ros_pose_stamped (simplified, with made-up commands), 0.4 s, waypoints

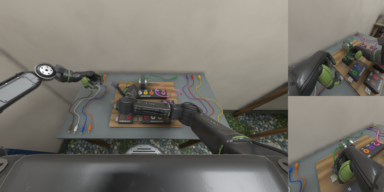R 484 116 79, 54 52 -66, 69 -72 0, 0, tips 19 39 106, 19 51 107, 7 43 71, -10 40 63, -21 40 58. L 441 250 152, -25 -54 -81, -91 42 0, 12, tips 17 -28 106, 18 -66 108, 6 -44 74, -10 -40 66, -21 -39 59. Base. Head 0 56. Camera 93 3 583, 56 0 -83, 0 -100 0
right_pose: {position: {x: 0.4844, y: 0.1160, z: 0.0791}, orientation: {x: -0.846, y: -0.340, z: -0.382, w: 0.152}}
right_gripper: {position: 0.0000}
right_thumb: {thumb_x: 0.0189, thumb_y: 0.0392, thumb_z: 0.1056}
right_index: {index_x: 0.0193, index_y: 0.0507, index_z: 0.1071}
right_middle: {middle_x: 0.0067, middle_y: 0.0431, middle_z: 0.0714}
right_ring: {ring_x: -0.0095, ring_y: 0.0401, ring_z: 0.0634}
right_little: {little_x: -0.0210, little_y: 0.0395, little_z: 0.0576}
left_pose: {position: {x: 0.4407, y: 0.2500, z: 0.1515}, orientation: {x: 0.510, y: -0.802, z: 0.168, w: 0.262}}
left_gripper: {position: 0.0119}
left_thumb: {thumb_x: 0.0174, thumb_y: -0.0280, thumb_z: 0.1062}
left_index: {index_x: 0.0176, index_y: -0.0663, index_z: 0.1076}
left_middle: {middle_x: 0.0060, middle_y: -0.0436, middle_z: 0.0742}
left_ring: {ring_x: -0.0099, ring_y: -0.0401, ring_z: 0.0660}
left_little: {little_x: -0.0214, little_y: -0.0394, little_z: 0.0594}
base: {forward: 0.0000, left: 0.0000, turn_left: 0.000}
head: {pan: 0.002, tilt: 0.979}

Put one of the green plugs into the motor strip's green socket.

right_pose: {position: {x: 0.4837, y: 0.1153, z: 0.0654}, orientation: {x: -0.847, y: -0.340, z: -0.379, w: 0.151}}
right_gripper: {position: 0.0005}
right_thumb: {thumb_x: 0.0211, thumb_y: 0.0594, thumb_z: 0.0922}
right_index: {index_x: 0.0236, index_y: 0.0316, index_z: 0.0928}
right_middle: {middle_x: 0.0067, middle_y: 0.0432, middle_z: 0.0665}
right_ring: {ring_x: -0.0095, ring_y: 0.0400, ring_z: 0.0587}
right_little: {little_x: -0.0206, little_y: 0.0395, little_z: 0.0549}
left_pose: {position: {x: 0.4411, y: 0.2496, z: 0.1513}, orientation: {x: 0.510, y: -0.802, z: 0.168, w: 0.263}}
left_gripper: {position: 0.0126}
left_thumb: {thumb_x: 0.0173, thumb_y: -0.0279, thumb_z: 0.1068}
left_index: {index_x: 0.0180, index_y: -0.0657, index_z: 0.1078}
left_middle: {middle_x: 0.0057, middle_y: -0.0437, middle_z: 0.0743}
left_ring: {ring_x: -0.0099, ring_y: -0.0401, ring_z: 0.0657}
left_little: {little_x: -0.0207, little_y: -0.0395, little_z: 0.0585}
base: {forward: 0.0000, left: -0.0001, turn_left: 0.000}
head: {pan: 0.002, tilt: 0.976}
